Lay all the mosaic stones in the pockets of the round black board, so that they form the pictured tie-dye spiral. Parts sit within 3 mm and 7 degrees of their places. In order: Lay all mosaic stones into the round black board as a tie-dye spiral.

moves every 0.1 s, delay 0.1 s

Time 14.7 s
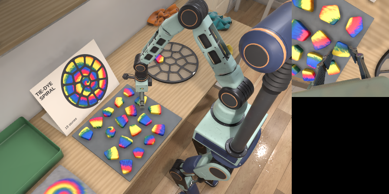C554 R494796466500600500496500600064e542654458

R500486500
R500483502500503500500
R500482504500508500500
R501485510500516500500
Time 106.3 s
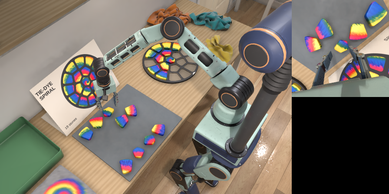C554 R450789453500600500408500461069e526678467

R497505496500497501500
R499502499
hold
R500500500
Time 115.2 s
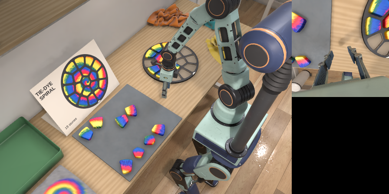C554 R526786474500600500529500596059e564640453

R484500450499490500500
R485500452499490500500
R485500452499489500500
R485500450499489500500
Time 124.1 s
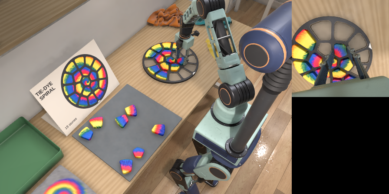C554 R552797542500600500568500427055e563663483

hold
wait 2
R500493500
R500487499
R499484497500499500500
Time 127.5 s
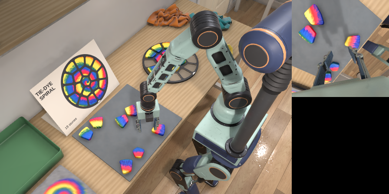C554 R500786414500600500598500519063e546641419

R483504459499490500500
R485506464499490500500
R488508471500490501500
R492509480500492501500
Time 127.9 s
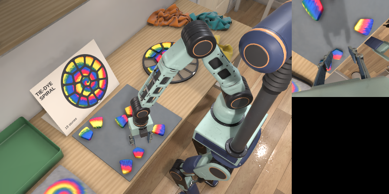C554 R493788397501600500594499533063e540645412

R494508486499494500500
R496506492499497500500
R498504496
R500502498500499501500
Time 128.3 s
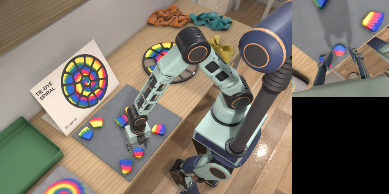C554 R491791392501600500592499540063e536648409

hold
hold
hold
hold
R500505500
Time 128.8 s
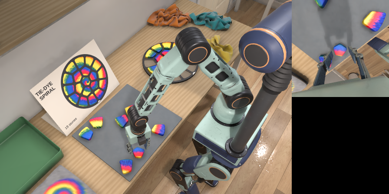C554 R491791391500600500591500541063e535648408

R501510500500499500500
R500511500
R500509500
R500506500
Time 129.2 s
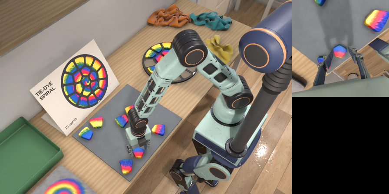C554 R491795391500600500591500542063e533650408

hold
R500501500
R500500500500500500487
hold
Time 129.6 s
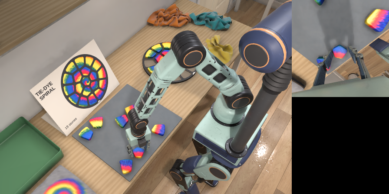C554 R491796391500600500591500542063e532651407

R500500500
hold
hold
hold
R500494500
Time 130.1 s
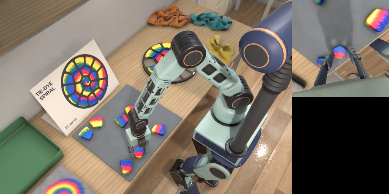C554 R491796391500600500591500542053e532651407

R500487500
R501482502500501500500
R502482505
R504485513500503500500
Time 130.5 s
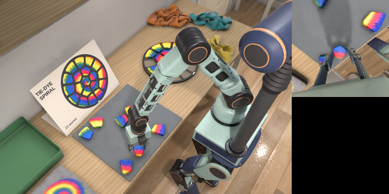C554 R491791392500600500591500541053e535648408

R507489522500504500500
R511492532500505500500
R514495540500505499500
R516498545500505499500
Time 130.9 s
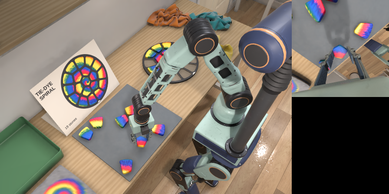C554 R494786401499600500593501536053e541643413

R516499549500505500500
R517500550500505500500
R518500550500506500500
R517500549501506499500
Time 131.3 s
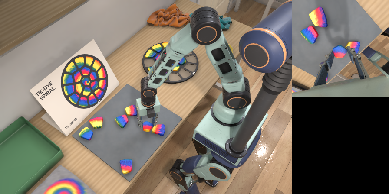C554 R502786424500600499596501528053e546641423

R517500549501505499500
R517500549501505500500
R517500550501505500500
R517499550501506500500
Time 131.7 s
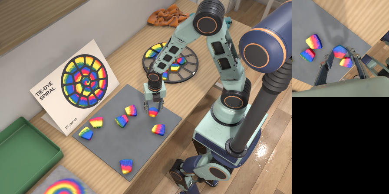C554 R510786446500600500598500520053e550640433

R517500550500506500500
R517500550500505500500
R517500550501505499500
R517500550501505499500e509505524
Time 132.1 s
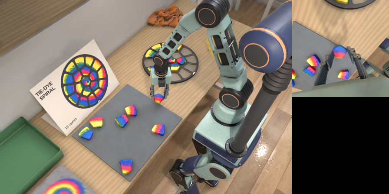C554 R517786467500600499599501512053e554640443

R518500550501505500500
R517500550501506500500
R517500549501506500500
R517500550500505500500
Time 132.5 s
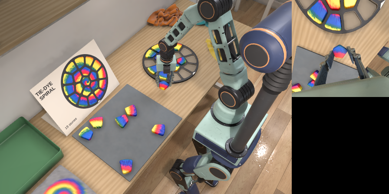C554 R525786489500600500600500504053e558643454

R517500550500505500500
R516500549501505500500
R517500550501505500500
R517500549501505500500
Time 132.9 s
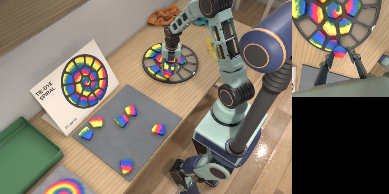C554 R532786511500600499600500496053e562647464

R517500550501506500500
R517501550501506500500
R517501550501505500500
R516501547501505500500
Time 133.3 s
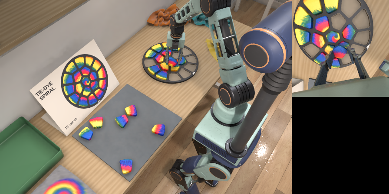C554 R540786533500600499599500487053e565654475

R514502542501505500500
R512504536501505500500
R509506529501505500500
R507506521501504500500
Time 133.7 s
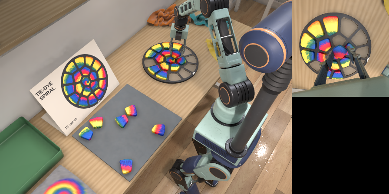C554 R546787550500600499598500480053e567663484

R505506514501503500500
R503505509
R501503505
hold
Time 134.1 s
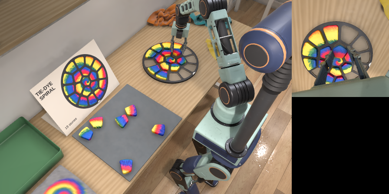C554 R548790556500600500597500476053e567668488

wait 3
R500500500
hold
hold
R500505500500501500500
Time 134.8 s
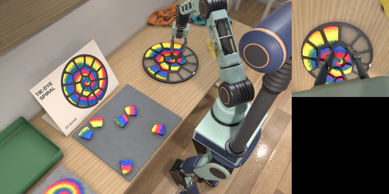C554 R548790556500600500597500476053e567668488

R501510500
R501512500
R500510500
R500507500
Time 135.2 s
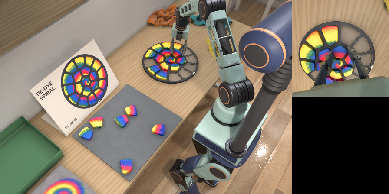C554 R548794556500600500597500475053e567670490

R500505500
R500503500
R500503500
hold
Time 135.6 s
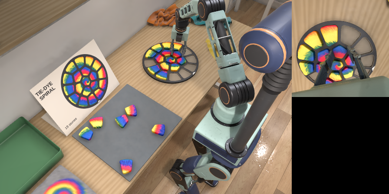C554 R548796556500600500597500475053e566671491

R500501500500500500503
hold
hold
hold
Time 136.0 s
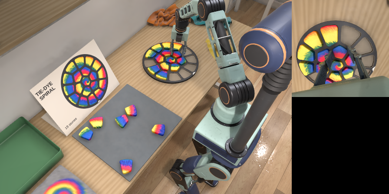C554 R548797556500600500597500475056e566672491

R500494500
R500487500
R498483498
R496483496500500500522
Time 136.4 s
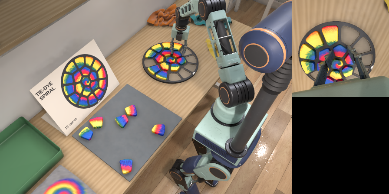C554 R548793556500600500597500475056e567670490

R490486490499499500500
R484489483
R476492475500498500500
R471493469500498500500e489485483
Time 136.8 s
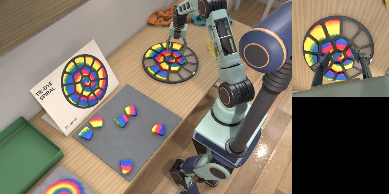C554 R542787551500600500597500477078e565665486

R466496464500498500500e487486482
R464499462500498500500e484488481
R463500461500497500500e483491481
R464500461
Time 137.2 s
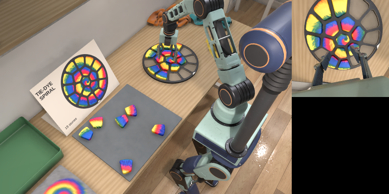C554 R528786535500600500598500480078e559659478

R464500461499498500500
R463500461499498500500
R464500461499497500500
R464500461500497500500
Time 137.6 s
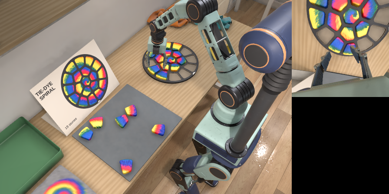C554 R514786520500600500599500483078e551656469

R463499461500498500500
R463500461499498500500
R464500462499498500500
R464500461500498500500
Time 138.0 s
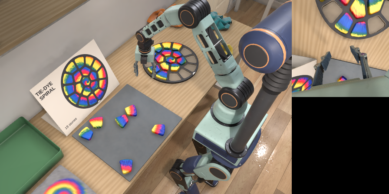C554 R496786501500600500599500487078e543655460

R463500460500497501500
R463500461500497501500
R463500462
R463500461500498500500
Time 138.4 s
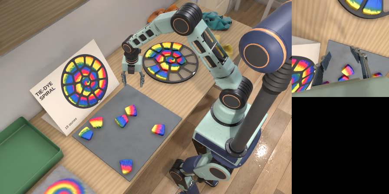C554 R480786484500600500600500490078e536656452

R464501461499497500500e483508486
R463500460499497500500e484509486
R463500461500498500500
R463500461500498501500
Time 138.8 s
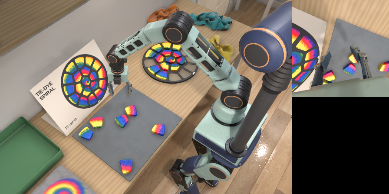C554 R464786467501600500600499494078e528660444

R463501461500498501500
R464501462500498501500
R466502463500497500500
R469504466500497500500
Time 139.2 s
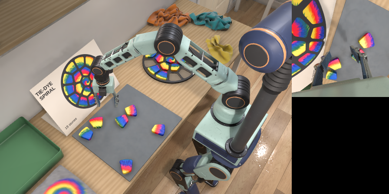C554 R448786450501600500600499497078e520666436

R473507472500498501500
R478508477499498501500
R485509484499498501500
R490509489
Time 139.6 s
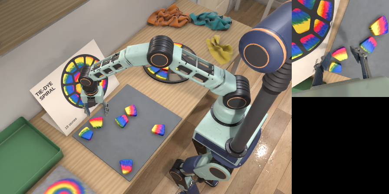C554 R438789439501600500600499500078e513675430

R494507494
R497504497
R499502499
hold
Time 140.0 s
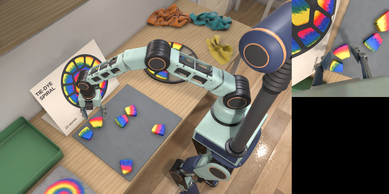C554 R435792436500600500600500501078e510678428

R500500500500499500500
R500500500
hold
hold
R501505500
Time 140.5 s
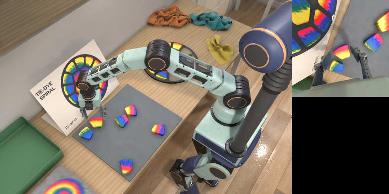C554 R435792436500600500600500502078e510678428

R501509500
R501511500
R500509500
R500506500
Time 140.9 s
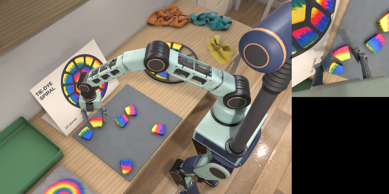C554 R435795436500600500600500502078e510680428

hold
R500500500
R500500500500500500487
hold
hold
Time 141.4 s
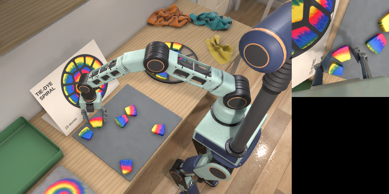C554 R435796436500600500600500502078e509681428

hold
hold
hold
R500493500
